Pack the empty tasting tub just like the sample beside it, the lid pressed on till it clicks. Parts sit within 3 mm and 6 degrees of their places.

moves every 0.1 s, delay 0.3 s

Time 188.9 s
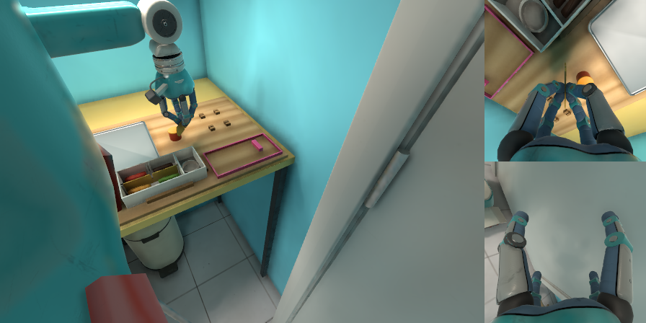C543 R578638178547567557586479454126t500427623i572500623m500572623r428500623e513542142 L460575366500600501420501440002t500508623i508500622m500492623r493500623e403517327 E552543

L484502451499471500500
L489503463499483500500i489500494
L493503477
L497502489
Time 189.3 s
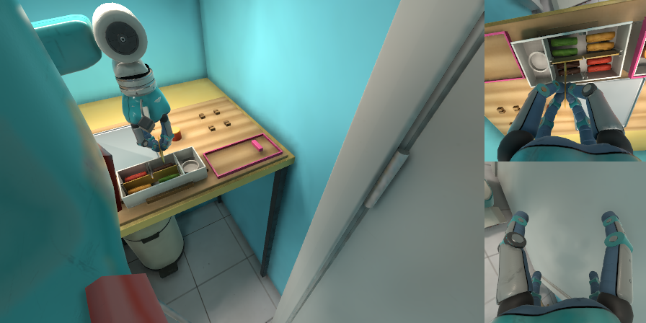C543 R578638178547567557586479454126t500427623i572500623m500572623r428500623e513542142 L453575341500600501465500406002t500508623i508500622m500492623r493500623e392523306 E552543

L499501496
hold
hold
L500499500
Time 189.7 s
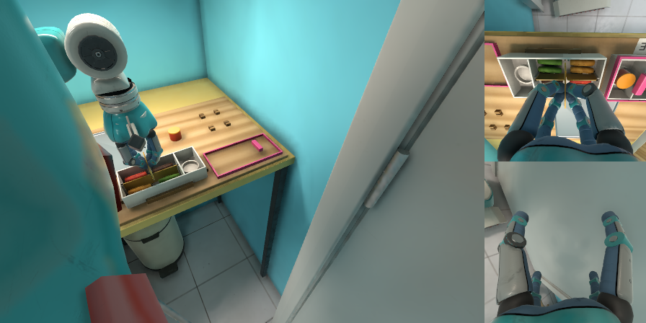C543 R578638178547567557586479454126t500427623i572500623m500572623r428500623e513542142 L450576333500600500475500403002t500508623i508500623m500492623r493500623e389524295 E552543

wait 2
L500501500499500502500
L499504499498499503500
L500506500
L500507500
L500509500
L499510500
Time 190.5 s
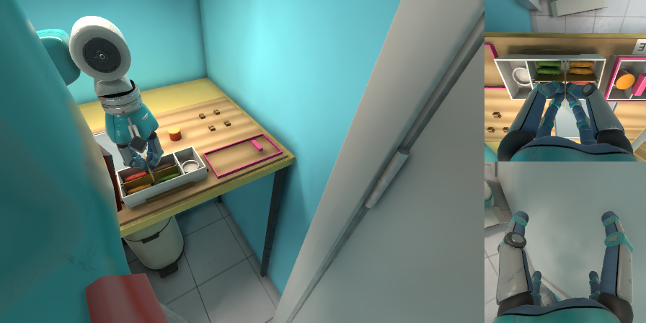C543 R578638178547567557586479454126t500427623i572500623m500572623r428500623e513542142 L450577332498600499475498403002t500508623i508500623m500492623r493500623e389524296 E552543

L500508500
L500505499
L500502500
L500502500t500494496i492500496m500510494r510500494
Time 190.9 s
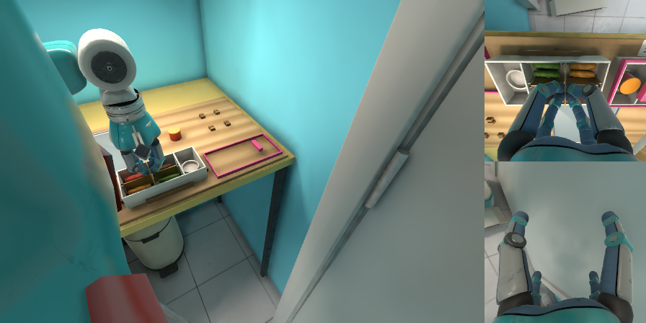C543 R578638178547567557586479454126t500427623i572500623m500572623r428500623e513542142 L450581332497600498475498403002t500508623i508500623m500492623r493500623e390525295 E552543

Lt500498499i497500499m500504498r504500498
Lt500501500i501500500m500499500r499500500
Lt500502500i503500500m500498500r498500500
Lt500503500i504500501m500497500r497500500
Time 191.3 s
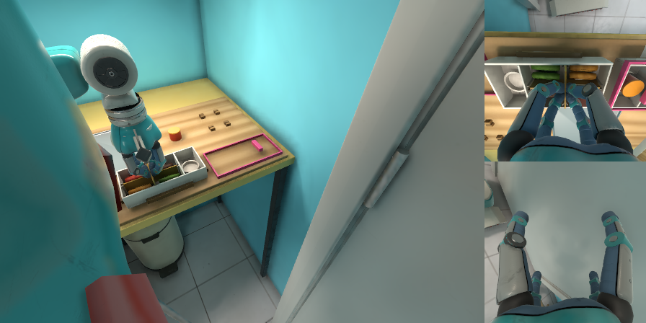C543 R578638178547567557586479454126t500427623i572500623m500572623r428500623e513542142 L450582332497600498475498403002t500508622i507500622m500492623r493500623e390525295 E552543

Lt500504500i505500501m500496500r496500500
L500501500i506500502
Lt500503500
Lt500501500i507500503
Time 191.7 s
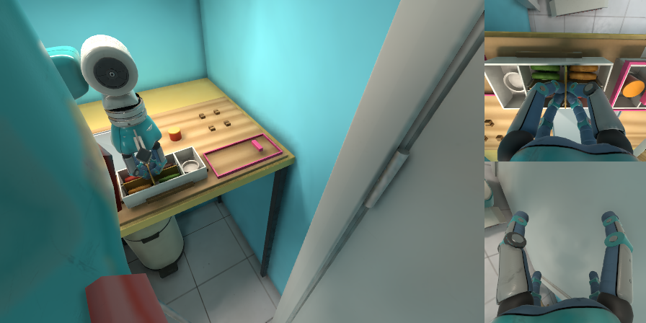C543 R578638178547567557586479454126t500427623i572500623m500572623r428500623e513542142 L450582332497600498475498403007t500510623i508500621m500490623r490500624e390525295 E552543

Lt500499500i508500503
Lt500499500i509500504
Li505500502m500499500r499500500
Li500500501
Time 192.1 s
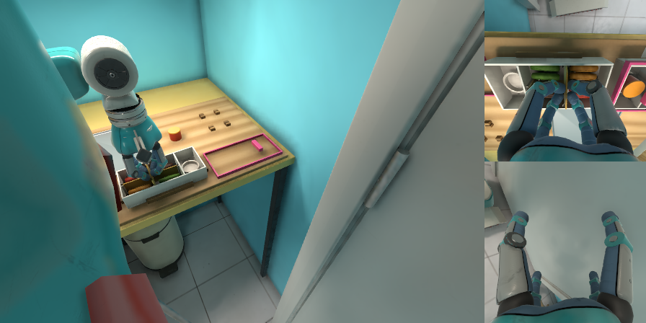C543 R578638178547567557586479454126t500427623i572500623m500572623r428500623e513542142 L450583332497600498475498403013t500514623i508500620m500487623r487500624e390525295 E552543

Lt500504501i502500500m500496500r496500500
L500498500t500507501i504500500m500494500r494500500
L500497500t500506500
hold
hold
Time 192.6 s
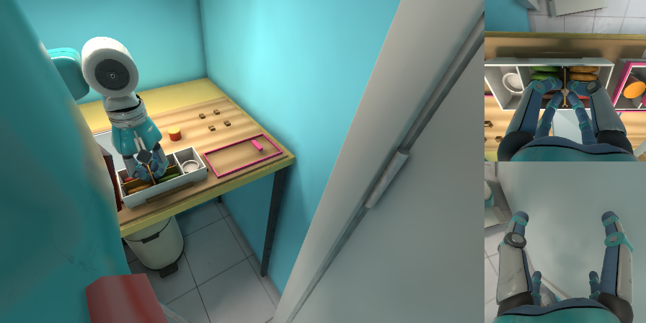C543 R578638178547567557586479454126t500427623i572500623m500572623r428500623e513542142 L450583332497600498475498403014t500514623i515500624m500486623r486500624e390525295 E552543

hold
hold
L500493500
L501488501500501501500t500504500i504500500m500496500r496500500
L501487508499507500500t500512500i512500500m500488500r488500500
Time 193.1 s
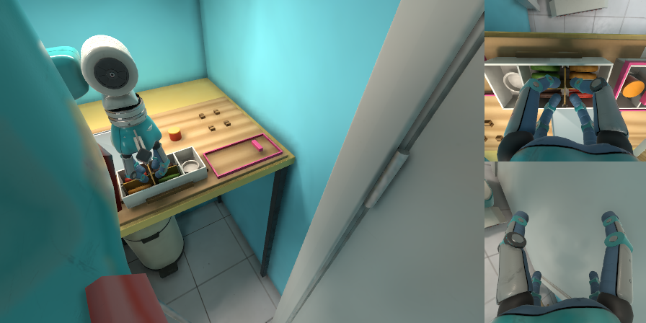C543 R578638178547567557586479454126t500427623i572500623m500572623r428500623e513542142 L450583332497600498475498403025t500519623i519500624m500481623r481500624e390525295 E552543

L500489516499514499500t500518500i518500500m500482500r482500500
L500491526499522498500
L500491533498529498500
L500493537497532499500
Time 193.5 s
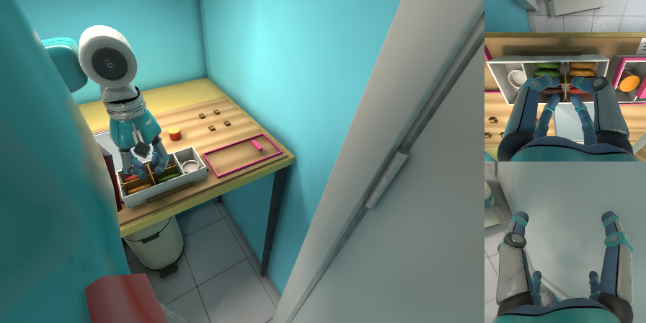C543 R578638178547567557586479454126t500427623i572500623m500572623r428500623e513542142 L450579333497600498471497404033t500524623i523500624m500477623r477500624e390524298 E552543

L500496537497533499500
L500499537498534499500
L500501537498533499500e512488528
L500503535498530500500e514492525
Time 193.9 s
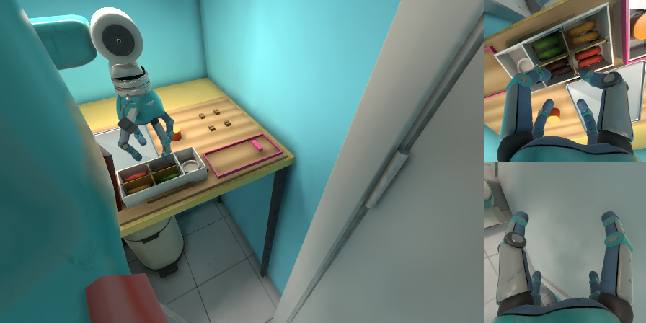C543 R578638178547567557586479454126t500427623i572500623m500572623r428500623e513542142 L450576346498600495437495423062t500538623i537500624m500463623r463500624e390517311 E552543

L500505532498526500500
L499505523499516500500
L499504514
L500503507
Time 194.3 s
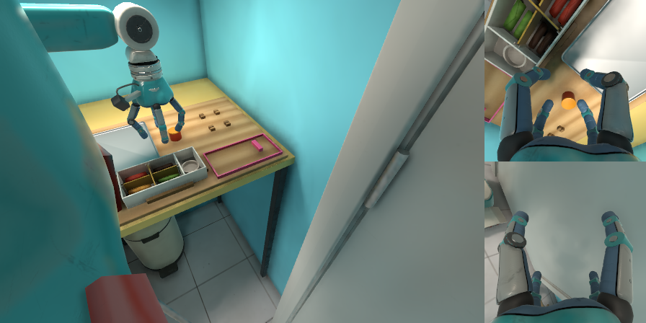C543 R578638178547567557586479454126t500427623i572500623m500572623r428500623e513542142 L450577362496600492408493461063t500538623i538500624m500462623r462500624e395512324 E552543

L500502503
hold
hold
hold
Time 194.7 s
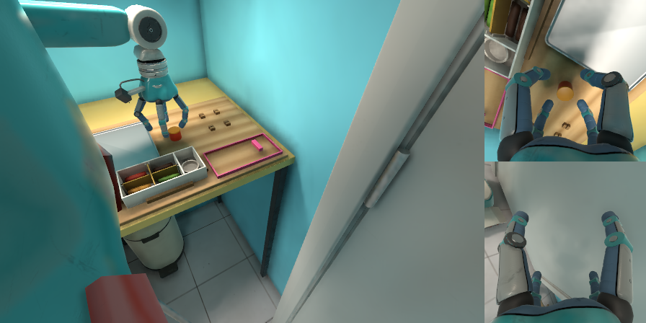C543 R578638178547567557586479454126t500427623i572500623m500572623r428500623e513542142 L450579369495600492404493474063t500538623i538500624m500462623r462500624e398511328 E552543

L500507499
L500514500
L500514500
L500509500
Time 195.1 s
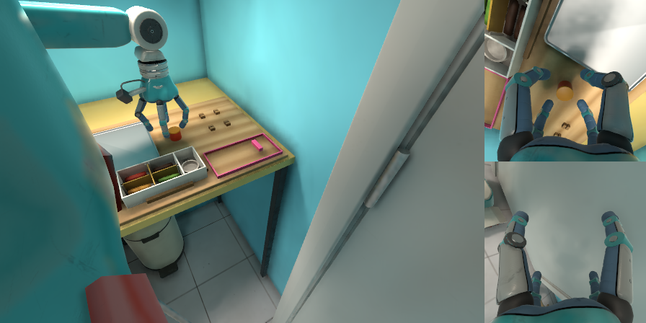C543 R578638178547567557586479454126t500427623i572500623m500572623r428500623e513542142 L450580369495600492404493474063t500538623i538500624m500462623r462500624e398511328 E552543

L500504499
L500501500
hold
hold
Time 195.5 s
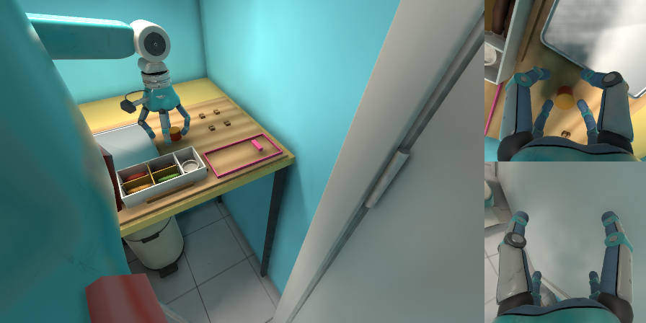C543 R578638178547567557586479454126t500427623i572500623m500572623r428500623e513542142 L450585369495600492404493474063t500538623i538500624m500462623r462500624e400513327 E552543

Lt500496500i495500500m500505500r505500500
Lt500490500i494500500r506500500
Lt500493500m500505499r506500499
Lt500495500i494500500m500506500r506500500
Lt500497500i495500500m500505500r505500500
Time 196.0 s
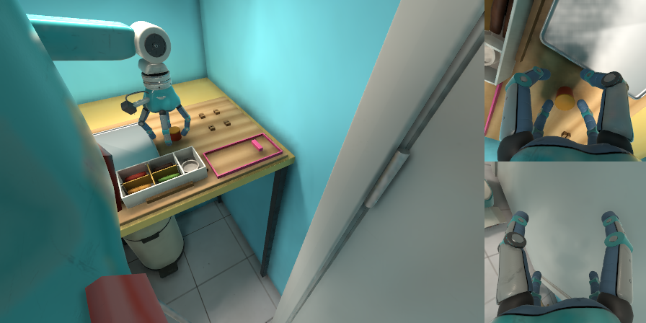C543 R578638178547567557586479454126t500427623i572500623m500572623r428500623e513542142 L450586369495600492404493474061t500538623i537500624m500463623r463500624e400514327 E552543

Lm500505500r504500500
Lt500497499i495500498m500504498r504500498
Lt500495498i492500497m500507497r508500497
Lt500500501i499500500m500503500r502500500
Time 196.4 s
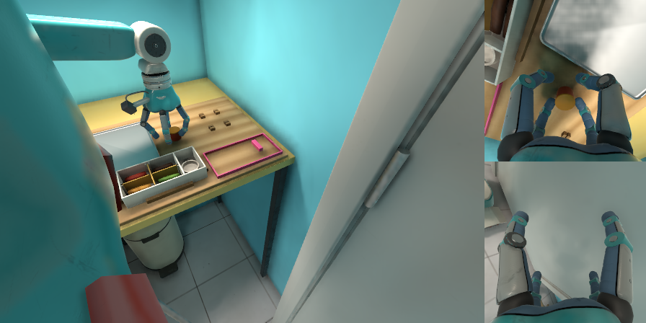C543 R578638178547567557586479454126t500427623i572500623m500572623r428500623e513542142 L450586369495600492404493474047t500529623i530500624m500469623r469500624e400514327 E552543

Lt500502501i502500501r502500500
hold
Lt500501500m500504500
Lr504500500
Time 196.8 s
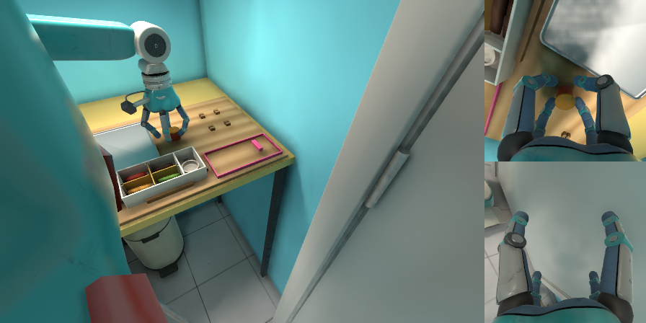C543 R578638178547567557586479454126t500427623i572500623m500572623r428500623e513542142 L450586369495600492404493474041t500525622i524500622m500470622r471500623e400514327 E552543

L500498500
L500493500m500504499r504500499
L500488498500501500500r505500499
L505482489500506500500m500505499
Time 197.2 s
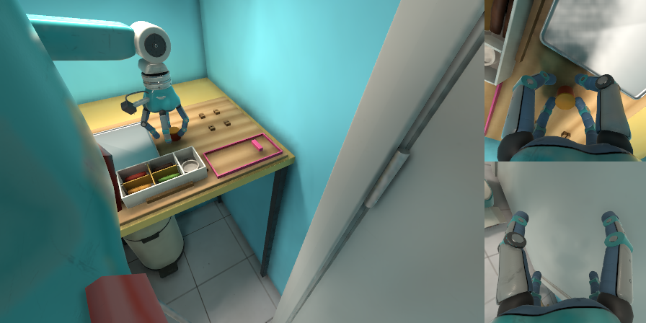C543 R578638178547567557586479454126t500427623i572500623m500572623r428500623e513542142 L450586369495600492404493474044t500528623i527500623m500471624r470500624e400514327 E552543

L511479477499513500500r505500498
L518478464500520500500m500505498
L521481455500525501500
L522487453500526501500m500505498r506500498
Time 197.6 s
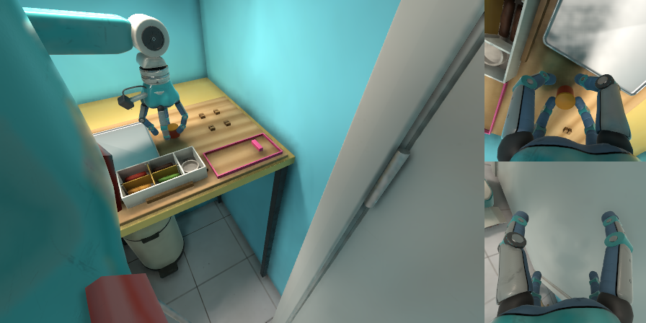C543 R578638178547567557586479454126t500427623i572500623m500572623r428500623e513542142 L450581367495600492403493477044t500528623i527500623m500471624r471500624e398512327 E552543

L520495458500524500500
L516501468499516500500m500506498
L511504479499507500500
L506504489500502500500
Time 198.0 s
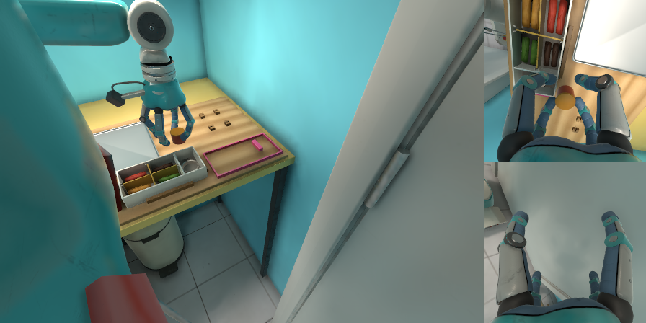C543 R578638178547567557586479454126t500427623i572500623m500572623r428500623e513542142 L459574351492600495401492510043t500528623i527500623m500471623r471500623e396509328 E552543

L502502495r507500498
hold
hold
hold
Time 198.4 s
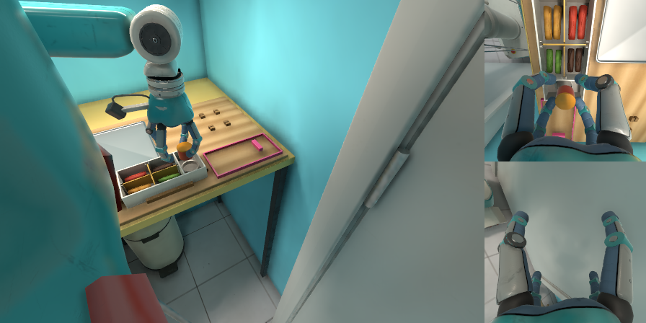C543 R578638178547567557586479454126t500427623i572500623m500572623r428500623e513542142 L464575340491600495404493526043t500528623i527500623m500471623r471500623e398511327 E552543

L500505500499500500500
L500510500498501500500m500507498
L501513500r508500498e504509495
L500513500500500500500
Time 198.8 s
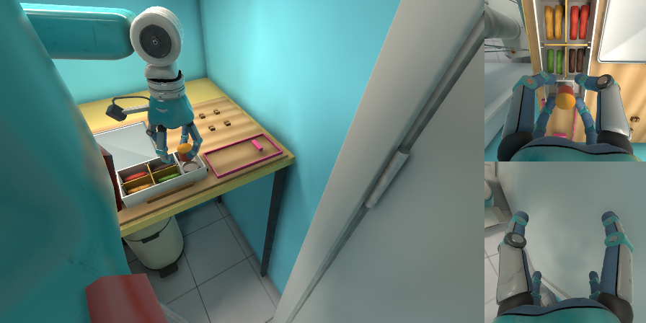C543 R578638178547567557586479454126t500427623i572500623m500572623r428500623e513542142 L464575340491600495404493525043t500528623i527500623m500471623r471500623e398512327 E552543

L500511500
L500509500
L500506500
L499505500m500507499
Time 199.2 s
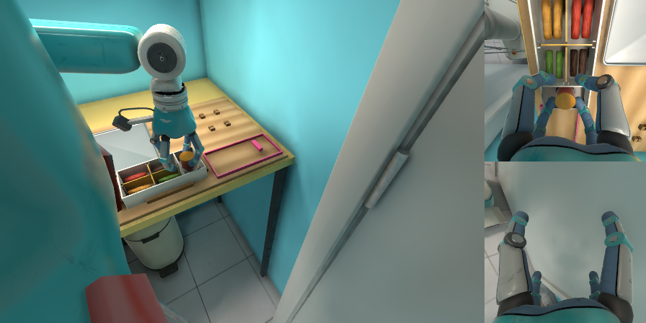C543 R578638178547567557586479454126t500427623i572500623m500572623r428500623e513542142 L464582340491599494404493526043t500528623i527500623m500471623r471500623e400515326 E552543

Lr508500498
L498502499t500504500i505500500m500503499r504500499
L498502498t500507500i508500500m500499499r500500499
Li507500500m500498499r499500499
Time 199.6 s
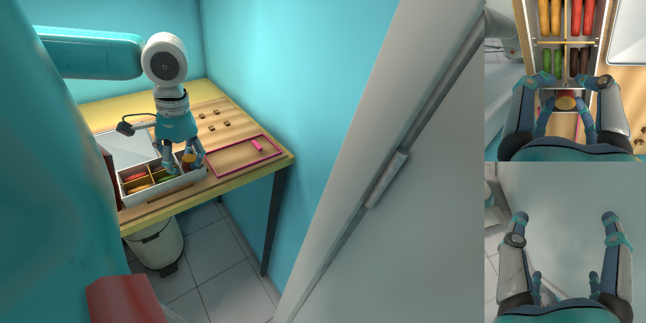C543 R578638178547567557586479454126t500427623i572500623m500572623r428500623e513542142 L464584341492599494404493526043t500528623i527500623m500471623r471500623e400516325 E552543

Lm500498499r498500499
Lm500498500r498500500
Lm500497500r498500500
Lm500497501r497500500
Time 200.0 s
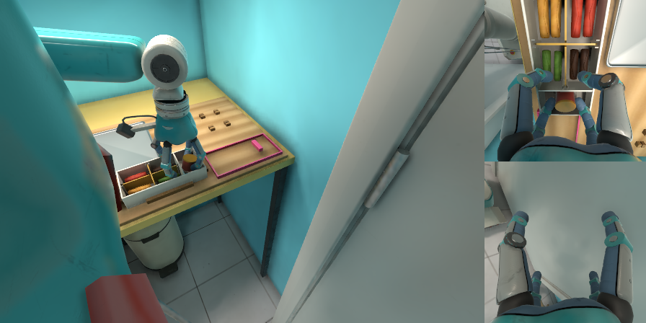C543 R578638178547567557586479454126t500427623i572500623m500572623r428500623e513542142 L464585340491599494404493526052t500534623i534500623m500469623r469500623e400516325 E552543

hold
Lr498500501
Lm500499500r498500501
Lr498500501
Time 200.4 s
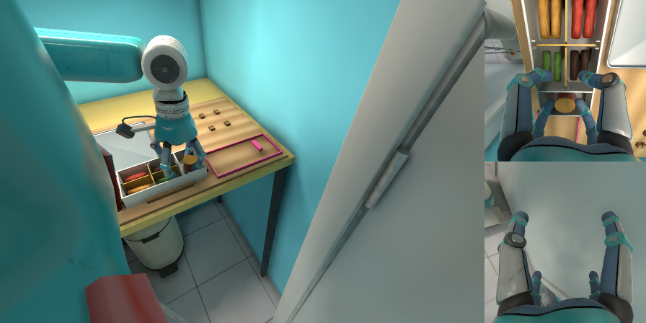C543 R578638178547567557586479454126t500427623i572500623m500572623r428500623e513542142 L464585340491599494404493526055t500535623i535500623m500466623r467500622e400516325 E552543

L500498500m500498500r498500500
L500493500r498500500
L501487501500498500500t500496500i496500500m500504500r504500500
L509484504500490500500t500489500i489500500m500511500r511500500
L519483509501479499500t500496499i494500499m500506499r506500499
L531483514501467498500t500498500i498500500m500502500r502500500
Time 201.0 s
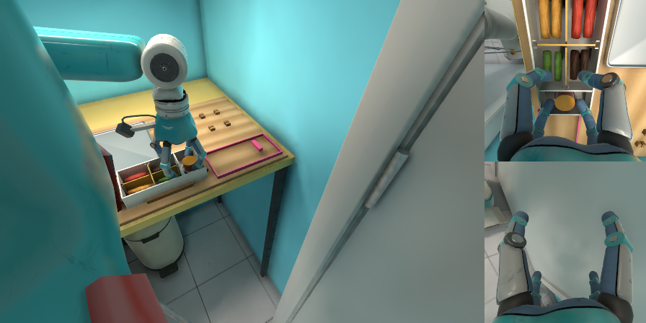C543 R578638178547567557586479454126t500427623i572500623m500572623r428500623e513542142 L464584340491599494404493526057t500535623i535500623m500465623r465500623e400516325 E552543

L539485517502458498500t500499500i499500500m500501500r501500500
L543489519503453498500t500495499i494500499m500506499r506500499
L544494520503451499500t500497500i497500500m500503500r503500500
L544499520503450499500i497500499m500502499r503500499e550525496
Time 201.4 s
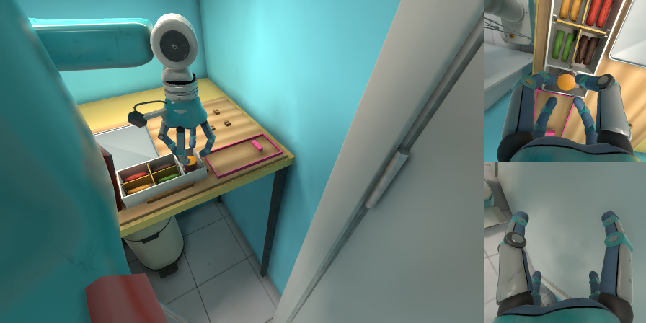C543 R578638178547567557586479454126t500427623i572500623m500572623r428500623e513542142 L472577344494600493400494497043t500529623i528500623m500472623r472500623e406519327 E552543

L544503520503451500500t500496499i493500498m500506498r507500498
L542509518503455500500t500499500i499500500m500501500r501500500
L538512517503462501500t500496499i495500499m500505499r505500499
L527512512502478501500t500501501i501500501m500498501r499500501
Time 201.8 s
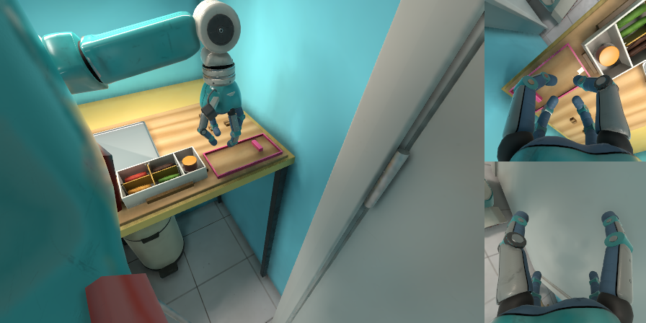C543 R578638178547567557586479454126t500427623i572500623m500572623r428500623e513542142 L491575352500600496426497433037t500525623i525500623m500475623r475500623e424529327 E552543

L517510508501492500500t500497499i496500499m500504499r504500499
L508507504t500502501i503500501m500498501r497500501
L504503502m500498501
Lt500502501
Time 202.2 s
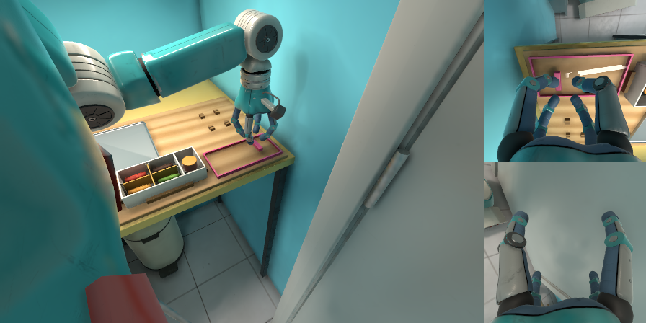C543 R578638178547567557586479454126t500427623i572500623m500572623r428500623e513542142 L506579359499600500470500405031t500522622i521500622m500478622r479500622e443534325 E552543

hold
hold
L497506501500500499500
L496512503
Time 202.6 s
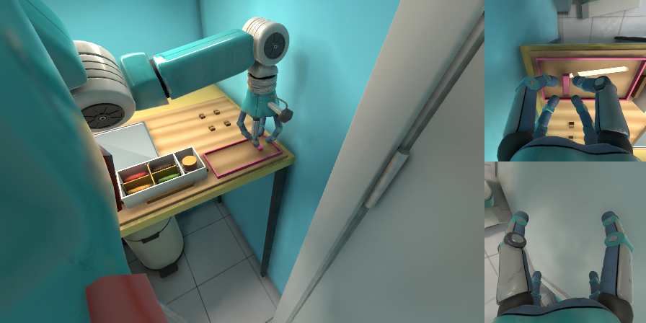C543 R578638178547567557586479454126t500427623i572500623m500572623r428500623e513542142 L509582360499600500471500404034t500524623i523500623m500477623r477500623e446534326 E552543

L497512502
L500508500
L500504499
L500501500
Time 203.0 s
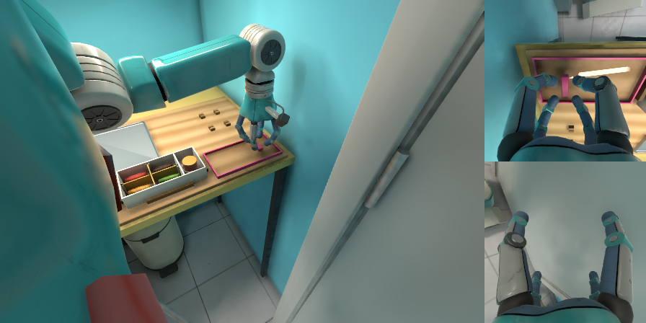C543 R578638178547567557586479454126t500427623i572500623m500572623r428500623e513542142 L508585361500600500471500404034t500524623i524500623m500476623r476500623e445534325 E552543

hold
L500499500
Lt500496500i497500500m500503500r503500500
Lt500495500i496500500m500504500r504500500
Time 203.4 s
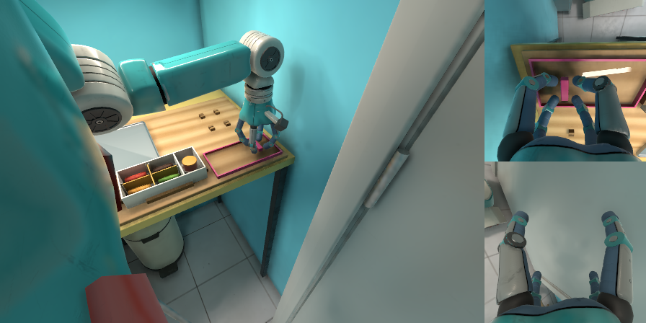C543 R578638178547567557586479454126t500427623i572500623m500572623r428500623e513542142 L508587361500600500471500404034t500524623i524500623m500476623r476500623e445535325 E552543

Lt500495500
Lt500495500i496500500m500504500r504500500
Lt500495500i496500500m500504500r504500500
Lt500495500i496500500m500504500r504500500
Lt500495500i496500500m500504500r504500500
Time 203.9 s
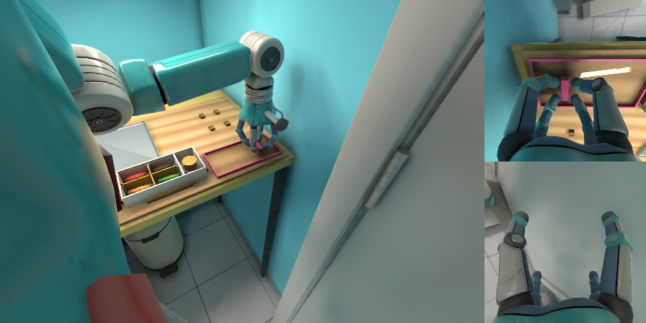C543 R578638178547567557586479454126t500427623i572500623m500572623r428500623e513542142 L508587361500600500471500404026t500519623i520500623m500480623r480500623e445535325 E552543

Lt500500499i501500500m500505500r504500500
Lt500501499i501500500m500499500r504500500
Lt500497499i498500499m500502499r501500499
Lt500490496i489500495m500510495r508500495
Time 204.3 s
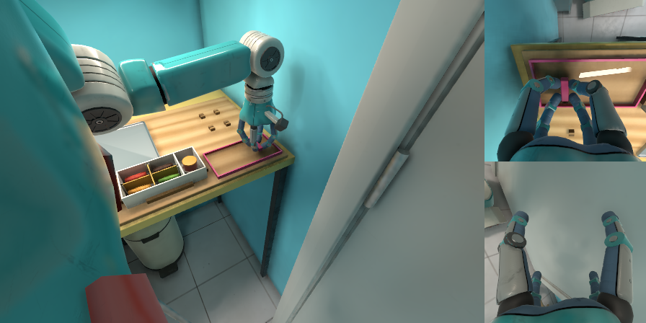C543 R578638178547567557586479454126t500427623i572500623m500572623r428500623e513542142 L508587361500600500471500404018t500515624i518500623m500483624r484500623e445535325 E552543

Lt500485493i481500490m500519490r517500490
Lt500483491i477500487m500523486r522500487
Lm500522487r520500488
Lt500485491i479500488
hold
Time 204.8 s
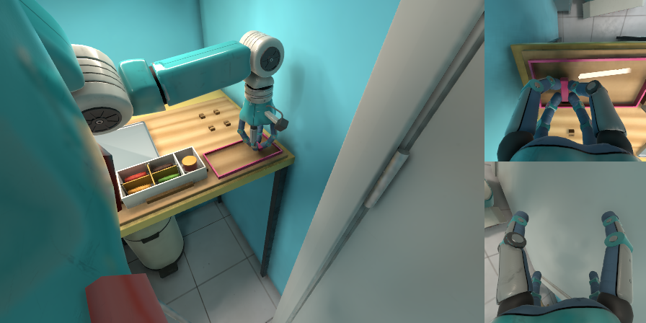C543 R578638178547567557586479454126t500427623i572500623m500572623r428500623e513542142 L508587361500600500471500404014t500512623i516500622m500485622r487500622e445535325 E552543

hold
L500496500
L500493500
L500489500
L498483499
L490470496
L480458491
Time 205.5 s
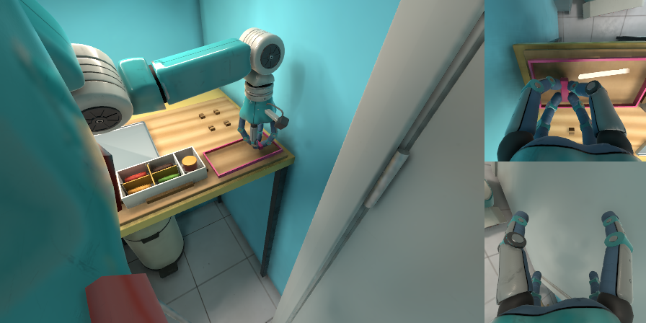C543 R578638178547567557586479454126t500427623i572500623m500572623r428500623e513542142 L508586361500600500471500404014t500512623i516500622m500485622r487500622e445534325 E552543

L469453487500499500500e464487512
L461455483e449475520
L456465481m499521488r519499490e442468518
L454476480e442465511
